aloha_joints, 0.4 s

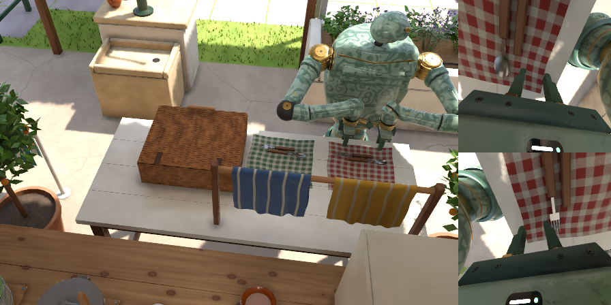R joints 76 29 -87 132 -150 120 151, 307 -81 50, -1 1 -100, 100 0 -1, 36. L joints 84 29 -95 132 108 -109 49, 309 80 49, 0 0 -100, -100 -1 0, 36. Torso joints 311. Base. Camera 1772 -420 1474, -68 -10 -73, -14 99 0
[1.462, 0.503, -1.651, 2.297, 1.890, -1.905, 0.851, 0.32, 1.320, 0.510, -1.511, 2.309, -2.625, 2.090, 2.629, 0.33, 0.311, 0.000, 0.000, 0.000]

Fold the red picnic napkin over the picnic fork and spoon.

[1.444, 0.505, -1.656, 2.289, 1.866, -1.901, 0.840, 0.32, 1.307, 0.512, -1.522, 2.299, -2.637, 2.077, 2.627, 0.33, 0.311, 0.000, 0.000, 0.000]
